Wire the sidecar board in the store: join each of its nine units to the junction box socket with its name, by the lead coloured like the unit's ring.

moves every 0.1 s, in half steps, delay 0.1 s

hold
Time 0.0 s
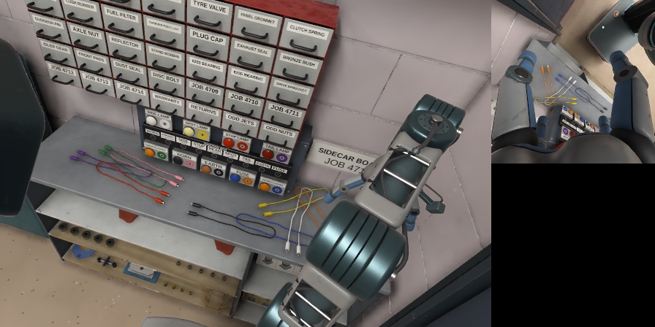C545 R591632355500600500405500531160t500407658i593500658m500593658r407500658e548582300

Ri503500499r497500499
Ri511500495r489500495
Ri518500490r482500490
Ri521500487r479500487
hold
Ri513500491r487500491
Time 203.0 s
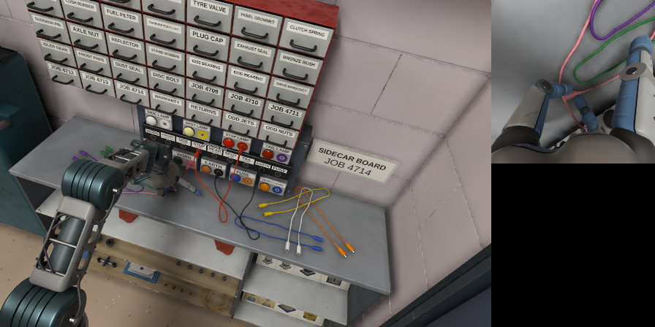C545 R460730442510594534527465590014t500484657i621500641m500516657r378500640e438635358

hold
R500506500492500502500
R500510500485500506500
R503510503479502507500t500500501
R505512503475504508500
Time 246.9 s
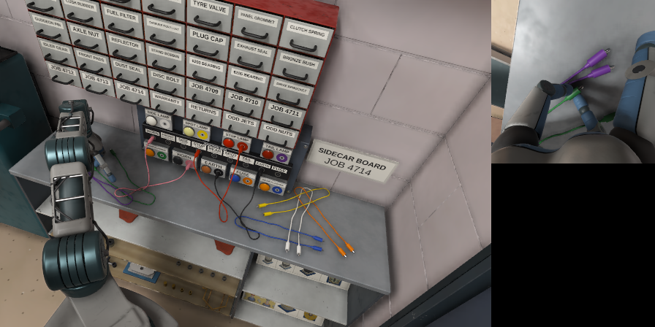C545 R384731458500600500558500581008t500487657i624500638m500514657r376500638e409651392

Ri493500505r507500506
Ri493500505r507500505
Ri493500505r507500505
Ri493500505r507500505
R502500501i493500505r507500505
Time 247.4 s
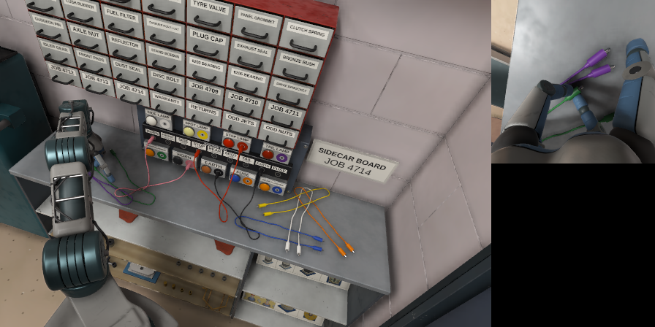C545 R384731458500600500558500581007t500487657i613500647m500513657r388500647e409651392

R502488500i493500504r507500505
R499476494500504500500i493500504
R496466483500510500500i492500504r502500501
R491464463500520500500i493500504r499500499e485464465
R486464444500532500500
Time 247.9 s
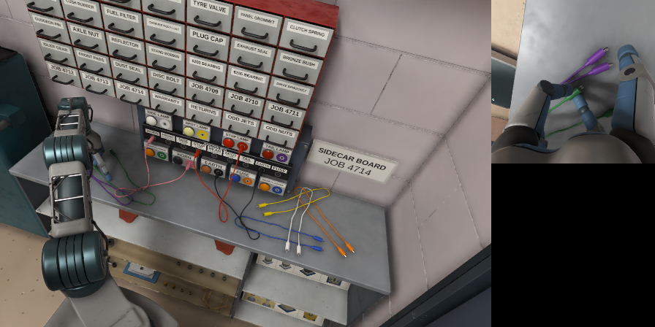C545 R384727457500600500561500579007t500487657i603500653m500513657r395500653e408647390

R483474432500538498500i496500502r501500500
R487494431500540498500r503500502
R490512441498536500500r504500502
R490520453498526500500r504500502
R494524468500516500500
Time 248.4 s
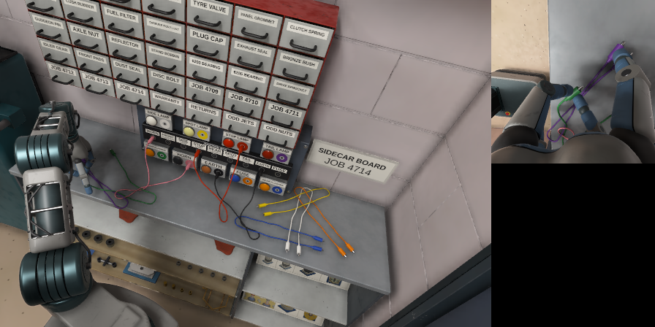C545 R380723440500600500583500555007t500487657i597500656m500513657r396500653e404636376

R495528479500508498500r503500501
R497526486r503500501
R498524492
R499516494r503500501
hold
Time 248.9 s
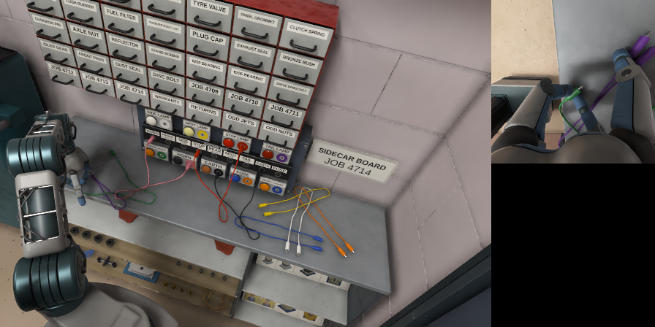C545 R379730435500600500587500549007t500487657i597500656m500513657r401500655e402636373

hold
R500500502500502502500
hold
R502500500500500500500
Rt500510495m500485492
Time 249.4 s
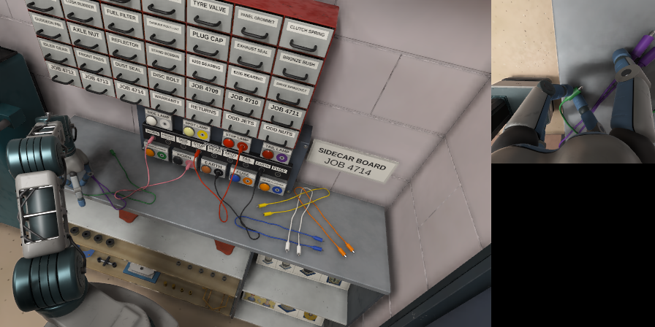C545 R379731435500600500588500548007t500487657i597500656m500513657r403500656e402636373

Rt500508496m500488494e504490507
Rt500507497m500489495e510482514
R500498502t500506498m500491496r499500500e514482515
Rt500505498i502500499m500491496r497500499e514484515
Ri504500498m500492496r495500498e516486515
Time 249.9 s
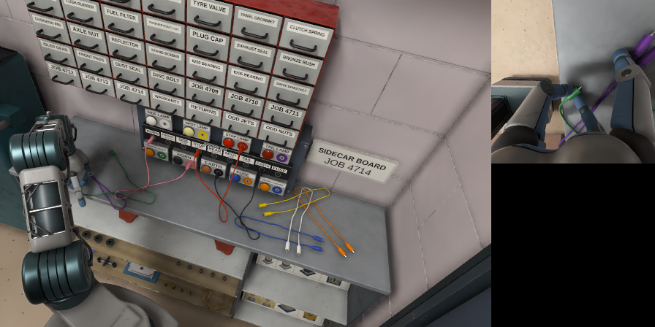C545 R379731435500600500588500548008t500487657i597500656m500514658r403500656e404633375

Ri506500497r494500497e516488515
Rt500504498i507500497m500493497r494500497e518490514
R501500498510500506500i507500497r494500497
R503502495524500515500i506500497r495500497
R502500493536500520500i504500497r496500497
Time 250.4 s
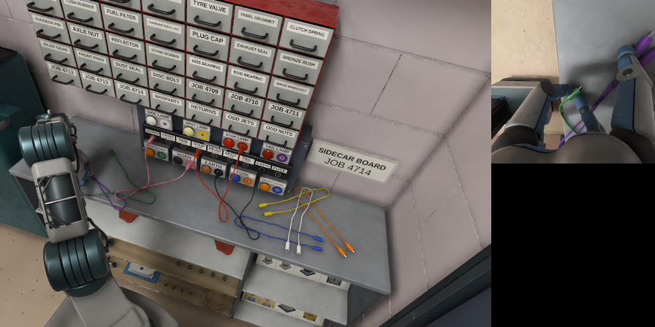C545 R379731435499600503588500548008t500487658i605500652m500514658r396500652e408629378

R502500493540500521500i503500498r496500498
R502502493540500521500m500494497r497500498
R502502493538500521500i502500499
R505504495538500521500r499500499
R505504495538500521500i501500499
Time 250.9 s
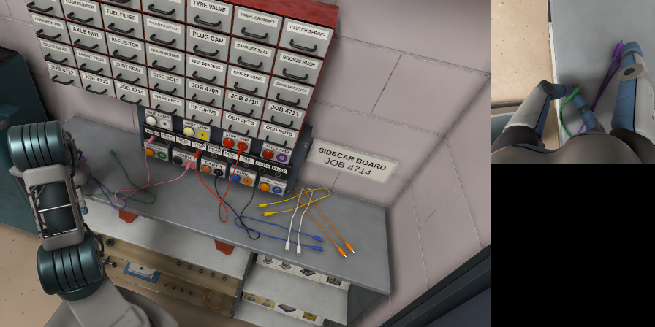C545 R379731434480591536588500548008t500487658i610500649m500514658r390500649e413618366

R503506495540500521500
R501508496540500521500
R501510496538500521500
R501510498538500521500
R501512498540500521500
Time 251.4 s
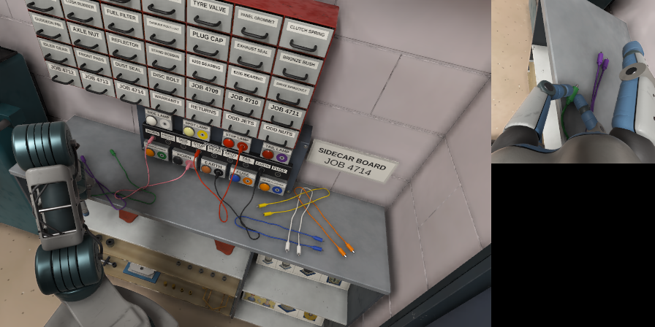C545 R379731433464567565588500548008t500487657i611500649m500514658r390500649e414620369

R502514500540500521500e492584603
R504516501538500521500e481602597
R504518501538500521500
R502516500529500516500
R500514498514500507500
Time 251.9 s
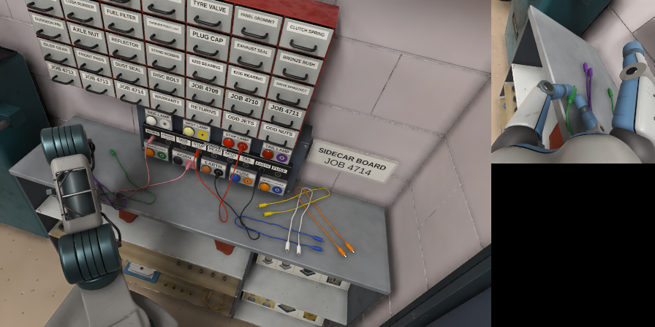C545 R380733433454528584588500548008t500486658i611500648m500514658r390500649e409645392

hold
R500510500
hold
Rt500513494i501500499m500481490r498500499
Rt500523486i499500500m500467477r501500500
Rt500532476i495500503m500455461r504500503
Ri494500504r506500504
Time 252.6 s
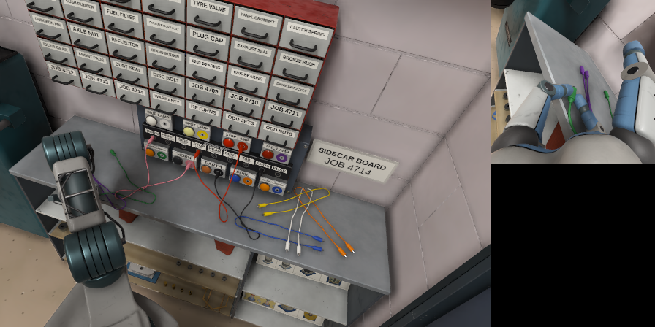C545 R380733433454523585588500548006t500488657i610500649m500513657r390500649e408648392

Ri494500503r507500504
Rt500530478i494500504
Rt500530479i498500501r504500502
Rt500529481i491500504
Ri489500505
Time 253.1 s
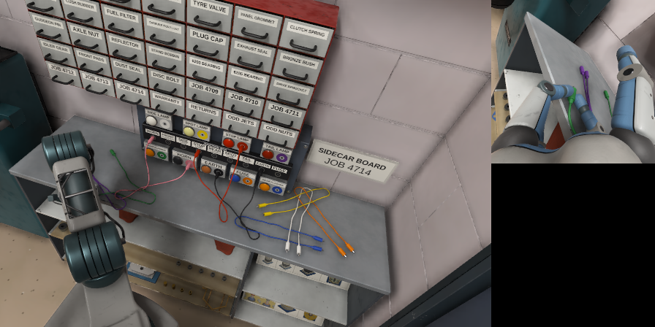C545 R380733433454523586588500548005t500488657i602500653m500513657r397500653e408648392

Ri480500508
Ri480500507
Ri480500506
Ri479500505
Ri479500503
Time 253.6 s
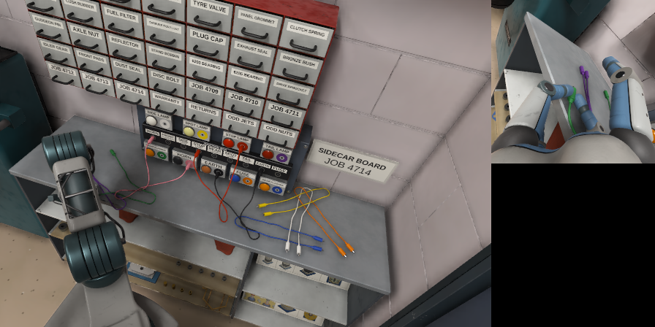C545 R380733433454523586588500548006t500488657i578500662m500512657r398500654e408648392

Rt500530480i479500502
Ri479500501
hold
hold
hold
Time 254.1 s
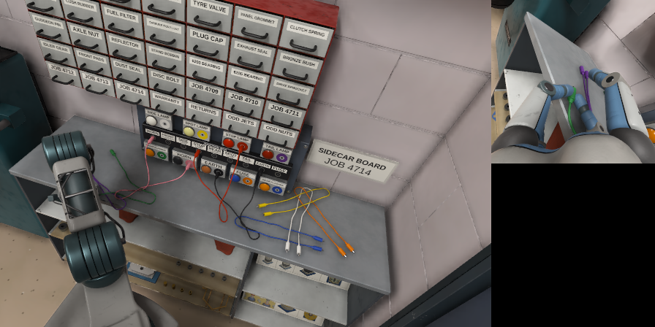C545 R380733433454523585588500548005t500488657i550500665m500512657r398500654e408648392

Re493502498
Re485500491
R500510500e480500486
Re480500484
R500502498498500499500
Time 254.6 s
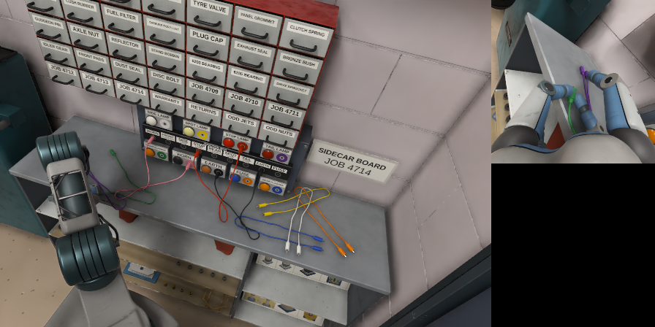C545 R380733433453523585588500548005t500488657i548500665m500512657r398500654e405647391

R499490494
R498474492496504499500
R495460487489508499500e503434452
R487450481483510496500e489408404
R488442478478518493500e498390358
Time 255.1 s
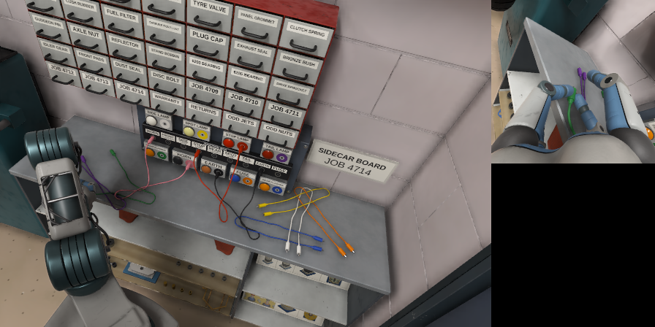C545 R379725430457531585589502545005t500488657i548500665m500512657r398500654e404633378

R493432479471522493500e517388325
R495420489467522492500e521404307
R498412500465526490500
R510410516461530491500
R527414535458532490500
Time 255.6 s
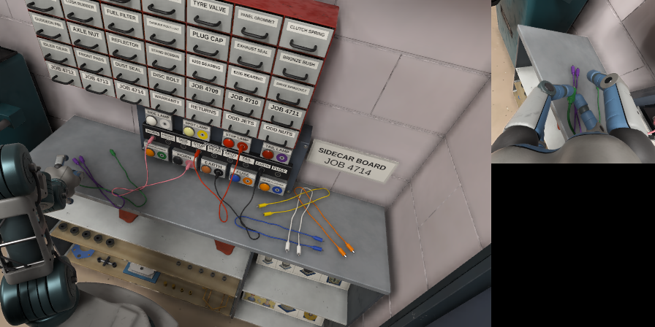C545 R378705428478558579597505523005t500488657i548500665m500512657r398500654e409611336

R547436550460530489500
R561466557465526492500
R563488555472520495500
R553494547478516495500
R534496531486510495500
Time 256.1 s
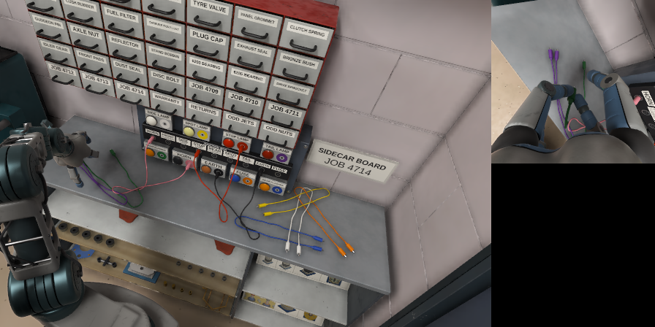C545 R393697441498580560600502500005t500488657i548500665m500512657r398500654e413611341

R524498521493506498500
R513498511498504499500
hold
R500500500
hold
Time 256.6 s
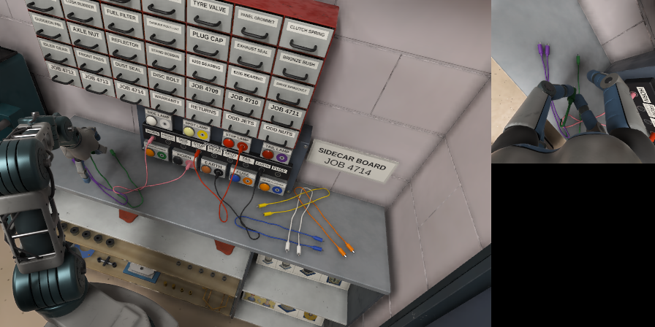C545 R396696444502582558600500497005t500488657i548500665m500512657r398500654e413611344

Ri489500498r502500501
Ri482500497r503500501
Ri480500496r515500506
R500500500498500500500i483500496r520500508
Ri488500496r520500507
Ri492500496r520500506
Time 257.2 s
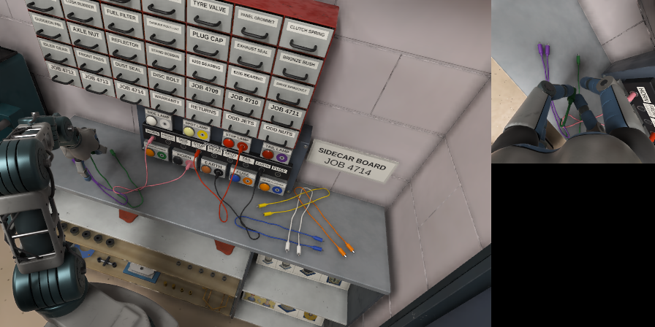C545 R396696444502582557600500497005t500488657i529500662m500512657r409500658e413611344

Ri495500497r521500504
Rr521500503
Rr521500502
Rr521500501
hold
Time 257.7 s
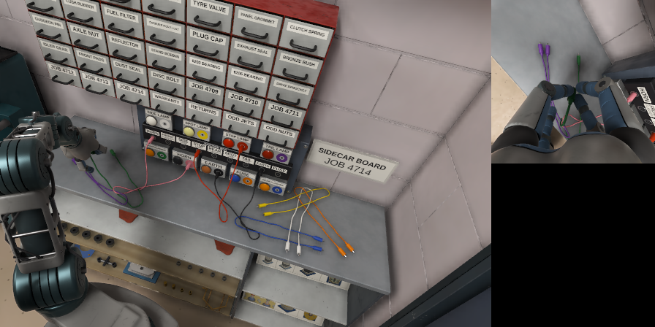C545 R396696444502582557600500497005t500488657i520500658m500512657r442500665e413611345

hold
R509504510501500498500
R520506522505500495500
R534512539506498490500
R549514548511498485500
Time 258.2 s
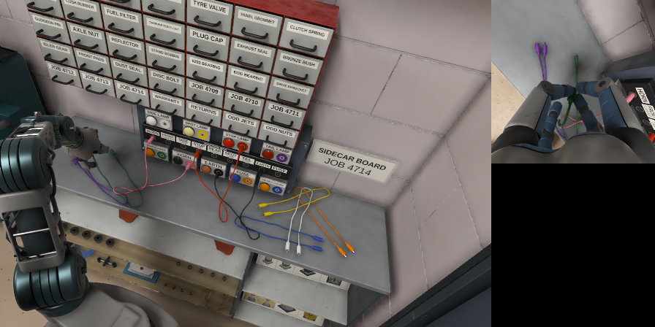C545 R398697446503581558600498497005t500488657i520500658m500512657r453500666e413612346

R567522547517498475500
R582526533522498466500
R589526509529496458500
R587526485531496451500
R582528474533498449500
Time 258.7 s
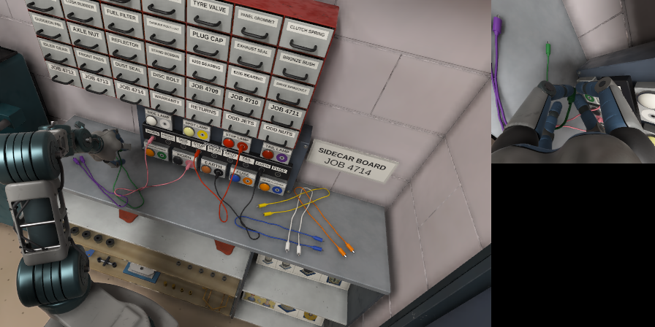C545 R417703456520568571596474497005t500488657i520500658m500512657r454500665e413615354

R578534475535498450500
R568544483534498453500
R551552491531500457500e453622567
R535552502526500465500
R527546508520500472500
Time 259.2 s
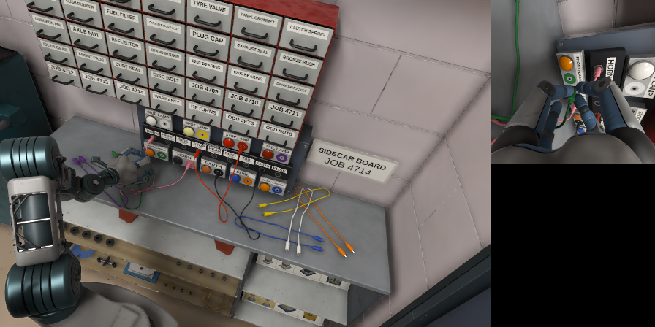C545 R437712452540531586577438486005t500488657i520500658m500512657r454500665e404632367

R521536519514500482500
R517528529510500489500
R515520535
R514514540
R511508534
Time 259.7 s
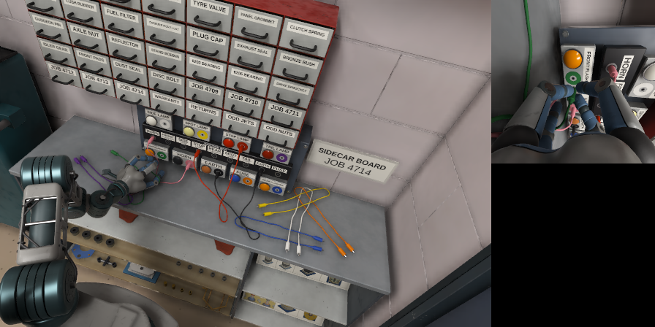C545 R443721460544514589567430478005t500488657i520500658m500512657r454500665e403654378

R508506523
R503504512
hold
hold
hold
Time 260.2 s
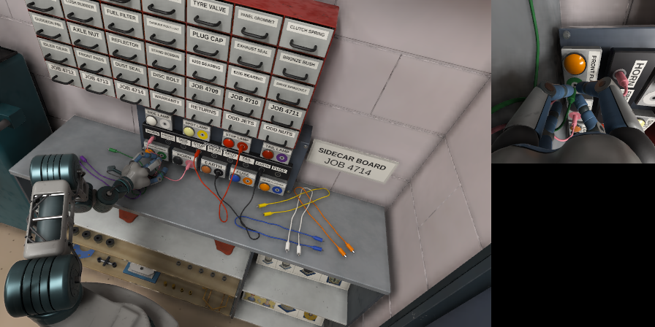C545 R444722464544514589568430478005t500488657i520500658m500512657r454500665e404655380

Rr512500497
Rr519500497
Rr518500496
Rr514500496
Rr509500496
Rr507500496
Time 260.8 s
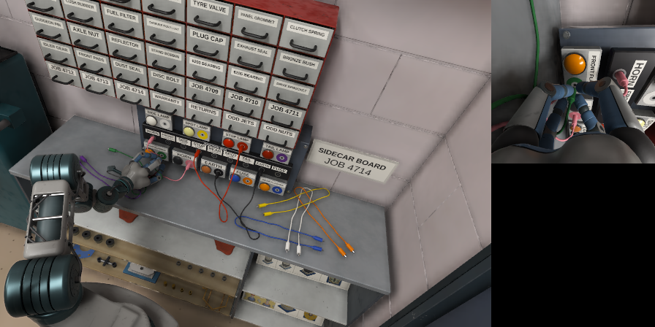C545 R444722464544514589568430478005t500488657i520500658m500512657r472500662e404655380

Rr505500497
hold
hold
R501498506
R503496512500500498500
R505498513
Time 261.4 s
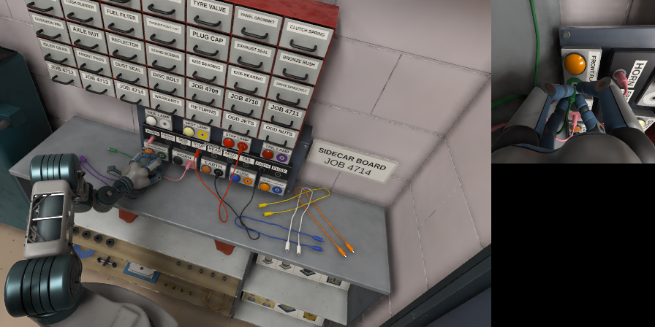C545 R444722464544514589568430478005t500488657i520500658m500512657r479500658e405655381

R503500514
R503500512
R503500512
R502500510
hold
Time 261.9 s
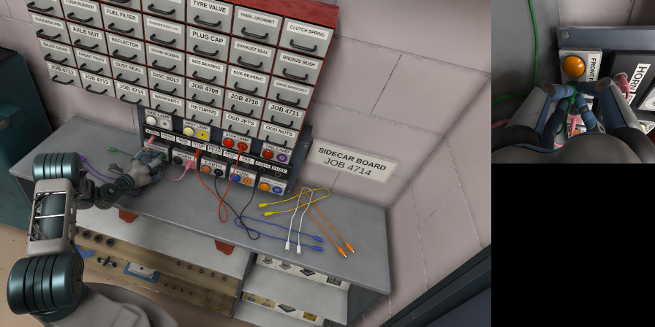C545 R445722467544514589567429478005t500488657i520500658m500512657r479500658e405655382

hold
R505500513
R507500519
R507500521
R507500521
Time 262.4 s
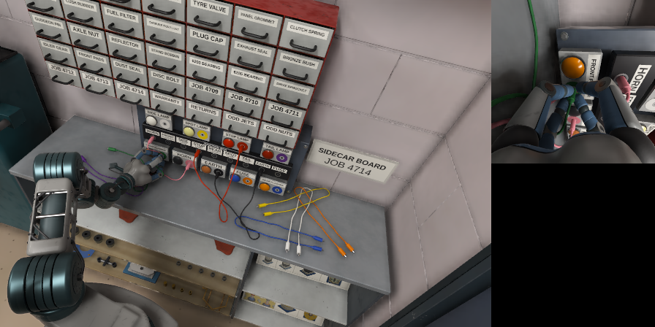C545 R445722468544514589567429478005t500488657i520500658m500512657r479500658e406655382

R507500521
hold
hold
R510500524502498501500
R511500528
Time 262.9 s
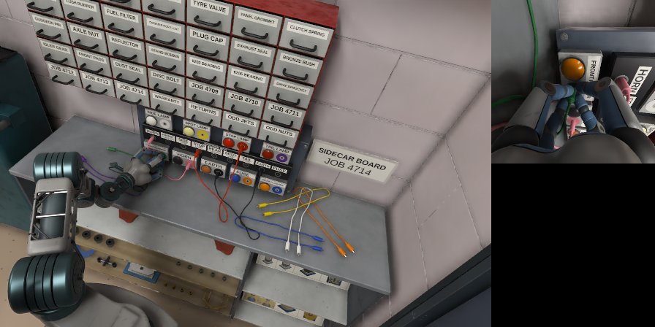C545 R445721468544514589567429478005t500488657i520500658m500512657r479500658e406655383

R513500528
R515506519i505500502m500475482r507500498
Ri511500505r515500495
Ri513500506r518500493
Ri514500506r518500492
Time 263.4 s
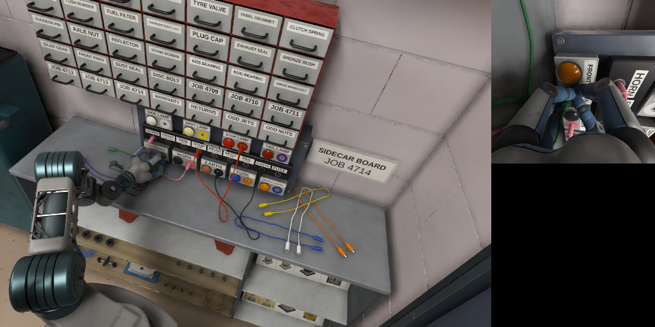C545 R444720470542513590567429478000t500495654i515500654m500506654r473500660e406655383

Ri516500506r518500492
Ri517500506r518500492
R501502504500500500500i518500506r518500492
hold
hold
R503502505i514500506
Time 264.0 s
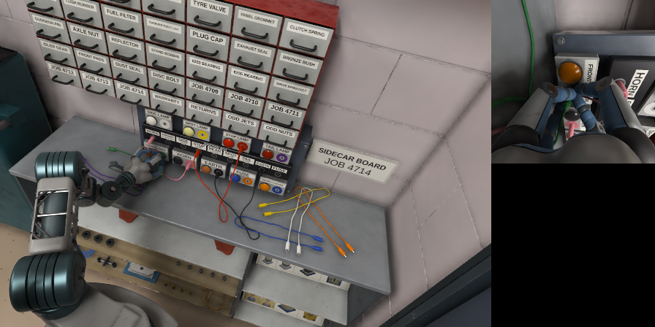C545 R444721470542513590567429479000t500495654i518500655m500507654r474500659e406655383

R503502505i513500505
R506504507i511500505
R512506516498504500500i510500505
R517510520i508500505
R519510520499504502500i506500504
R519510520i505500504
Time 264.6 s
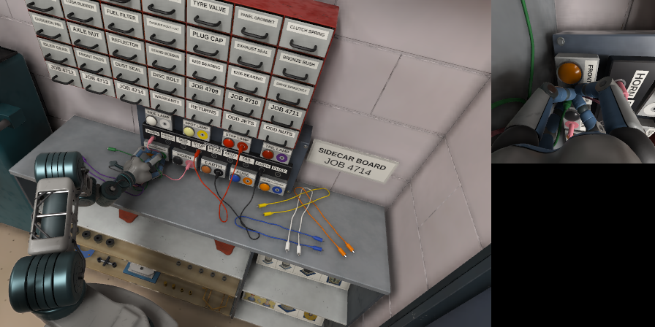C545 R444721470542513590567429478000t500495654i516500654m500508654r474500659e406655383

Ri504500504
Ri504500504
R519510520498504500500i504500504
R520508524i505500504
R521506528i506500504r518500492
R522506532i507500505
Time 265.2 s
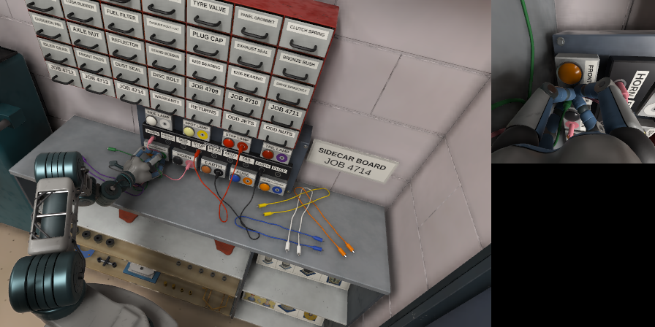C545 R444721470543513589567429478000t500495654i515500654m500508654r474500659e406655383

R523506534i508500505
Ri509500505
R522506532
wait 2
R523504534i508500505
R521502536i507500505
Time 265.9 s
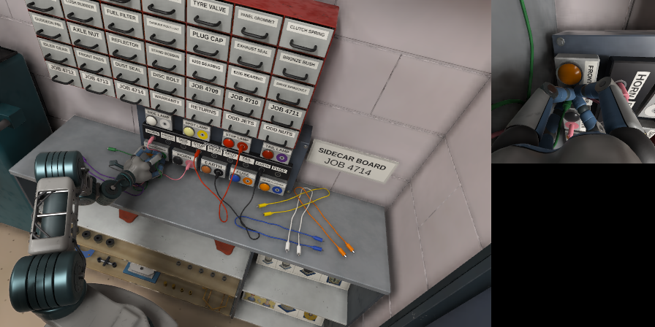C545 R444721470543514589567429479000t500496654i514500653m500508655r474500659e406655384

hold
Ri505500504
hold
Ri504500504
R523502534i503500504
R520502524i501500503
R515502513
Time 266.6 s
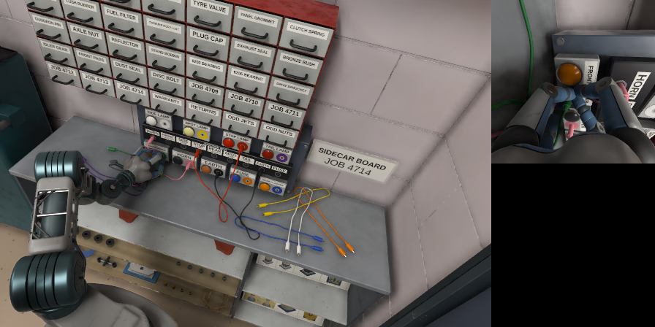C545 R444721470543514589567429478000t500496654i514500652m500508654r474500659e406655383

R512502499i500500503
R509502487
R504502474i502500503
R501502463i505500504
R496502460
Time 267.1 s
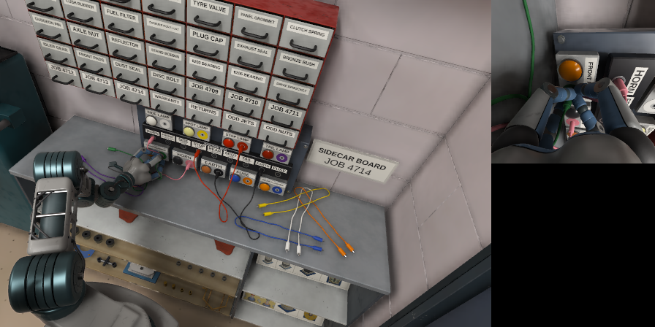C545 R445721467544514589567429478000t500496654i517500656m500508655r474500659e406655382

R488500468500500500500i503500501
R489500472
R494500477
hold
hold
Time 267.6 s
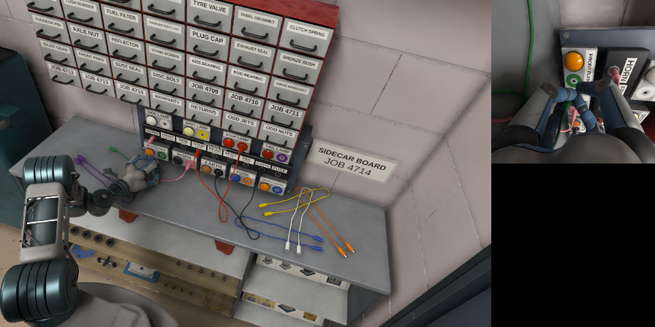C545 R442721459544514589567429478000t500496654i520500658m500508655r474500659e402654377

R502500500
R502500500
hold
R502500501e499502511
Re498498519
Re497500521
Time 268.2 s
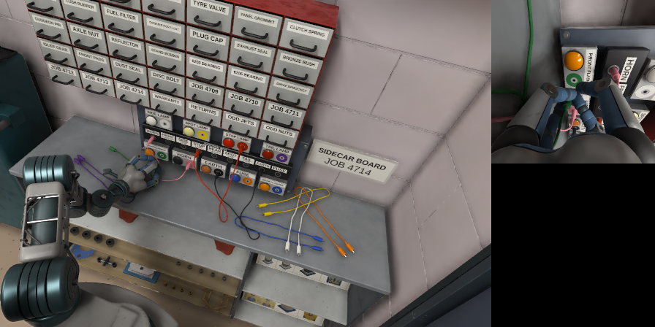C545 R442721459544514589567429478000t500496654i520500658m500508655r474500659e402654379

Re496502524
R498498492
R496496483
R490492469
R491494465
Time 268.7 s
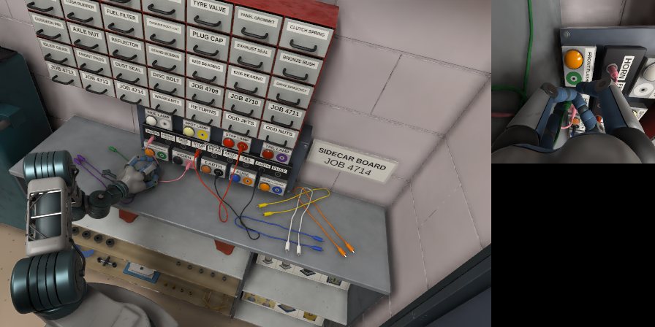C545 R441720456544514589567429478000t500496654i520500658m500508655r474500659e400654381

R487492464
R483490463
R478486462
R474486463
R471484464
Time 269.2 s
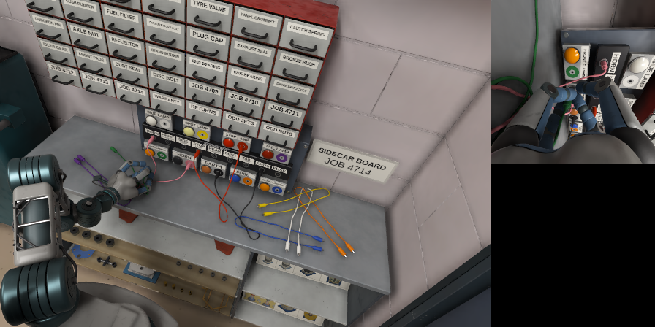C545 R436717445543514589567429478000t500496654i520500658m500508655r474500659e394652372

R469484464500502500500
R474488469
R482492478
R491494490
R497498497
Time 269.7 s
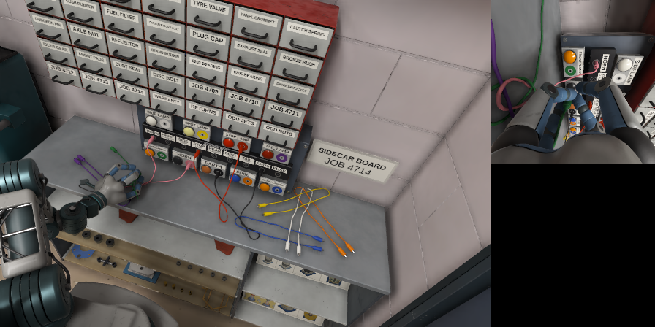C545 R431714439544514589567430478000t500496654i520500658m500508655r474500659e389649366

hold
R498500500
hold
R496498501497500503500
R491496504494498508500
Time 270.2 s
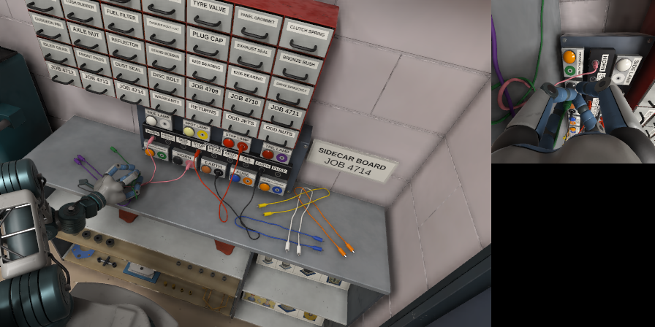C545 R430714438544514589567430478000t500496654i520500658m500508655r474500659e389649365

R483490506488496517500
R473486509480494528500
R466484512474492535500
R461482516469492541500
R456486523467492541500
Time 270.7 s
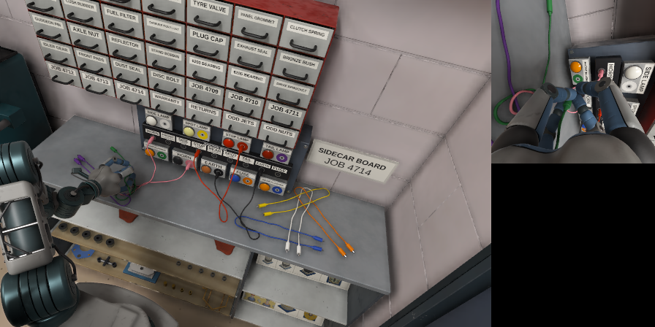C545 R422711441533541585584447493000t500496654i520500658m500508655r474500659e399624357

R450492531467490543500
R445502544469488543500
R446508557469488541500
R449512560470490538500
R454512557473492533500
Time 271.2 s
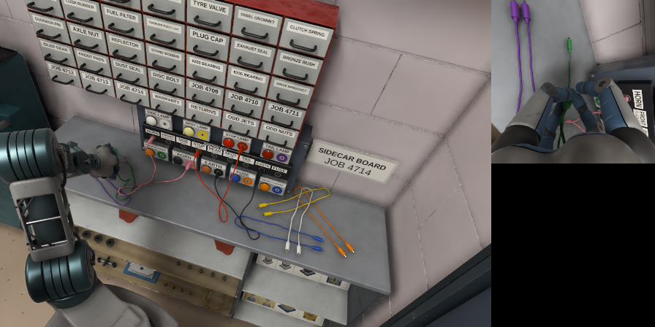C545 R409713451508568573597477510000t500496654i520500658m500508655r474500659e413615356

R463512544480492528500
R473516533485494522500
R483522523489496515500
R491526515494498510500
R496528507497500505500
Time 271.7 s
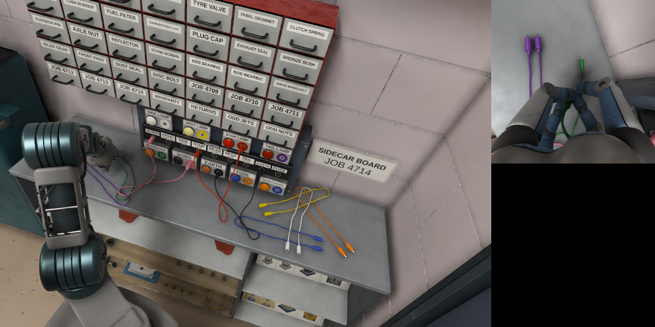C545 R400717460490579561598499517000t500496654i520500658m500508655r474500659e419618367

R500530502
R500530502
R502530500
R500526500
R500524498
